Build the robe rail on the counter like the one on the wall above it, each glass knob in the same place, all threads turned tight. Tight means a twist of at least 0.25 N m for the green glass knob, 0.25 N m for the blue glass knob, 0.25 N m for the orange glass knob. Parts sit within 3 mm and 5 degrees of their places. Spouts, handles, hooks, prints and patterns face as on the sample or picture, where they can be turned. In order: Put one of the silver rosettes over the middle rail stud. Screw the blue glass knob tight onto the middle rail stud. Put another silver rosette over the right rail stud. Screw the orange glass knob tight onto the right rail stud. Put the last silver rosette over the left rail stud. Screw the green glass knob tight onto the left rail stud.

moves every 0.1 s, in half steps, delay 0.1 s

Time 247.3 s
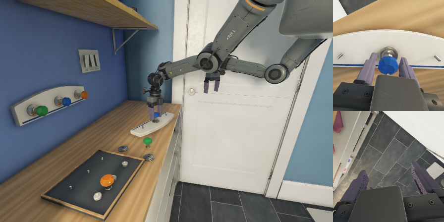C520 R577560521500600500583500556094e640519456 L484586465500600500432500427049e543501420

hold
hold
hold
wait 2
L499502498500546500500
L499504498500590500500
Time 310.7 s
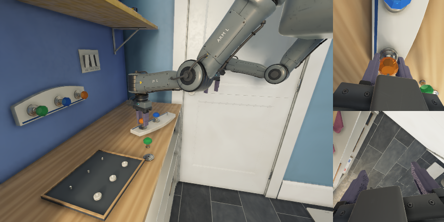C520 R577560521500600500583500556094e639520456 L468587443500600500569500427037e520514381

L501508497500606500500
L502508496500608500500
L502508496500608500500e473480492
L502508496500608500500e478482494
L502508496500608500500e477480497
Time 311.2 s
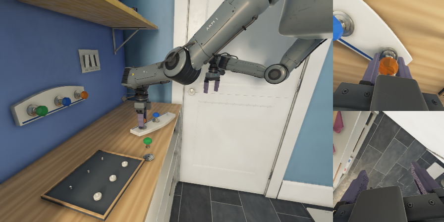C520 R577560521500600500583500556094e639520456 L468587443500600500475500403036e510506380

L503508498500600500500
L503508498500562500500
L503508498500522500500
hold
hold
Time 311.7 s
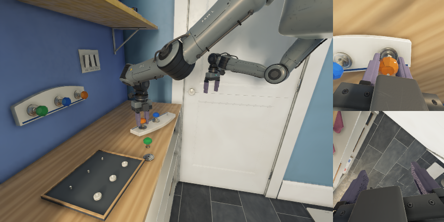C520 R577560521500600500583500556094e639520456 L468587443500600500419500441036e505502380

L503508498500500500513
hold
hold
hold
hold
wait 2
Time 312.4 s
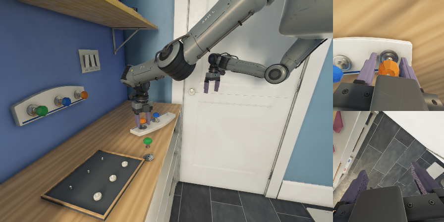C520 R577560521500600500583500556094e640520456 L469588443500600500419500441049e506503380

hold
hold
L498498501500456500500
L498496501500410500500
L503498501500394500500e526524501
L503498501500394500500
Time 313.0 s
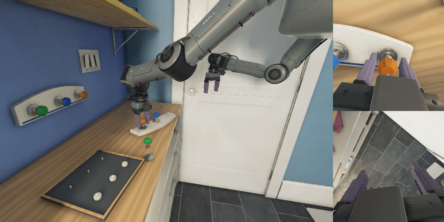C520 R577560521500600500583500556094e639520456 L468587443500600500443500418049e507504380

L500498500500394500500
L497498499498394501500
L500500500498394501500e540528505
L503502501500396500500
L502502499500396500500
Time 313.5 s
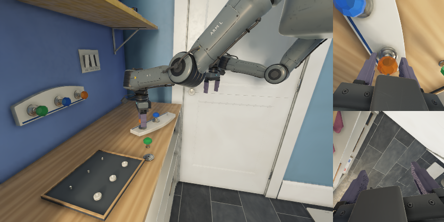C520 R577560521500600500583500556094e639520456 L468587443500600500541500409049e516511381

L498500501501394502500
L500500500499394503500
L502500499498396501500
L500500500500396500500
L498500501500394500500
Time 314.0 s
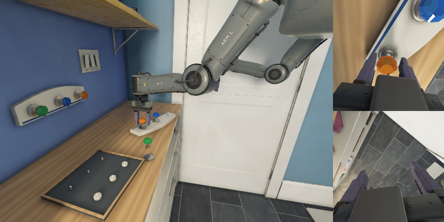C520 R577560521500600500583500556094e639520456 L469587443500600500599500486049e527517382

L500502500500396500500
L500500500501396502500
L498500501499396503500
L500500500498394501500
L501500502500394500500
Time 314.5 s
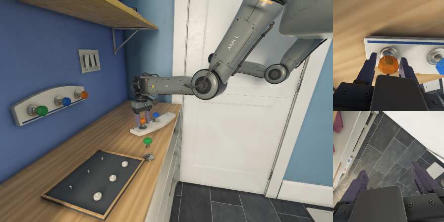C520 R577560521500600500583500556094e639520456 L468587443500600500564500577049e534520383

L500500500500394500500
L498500501500396500500
L498498501501396502500
L498500501499396503500
L500500500498394501500
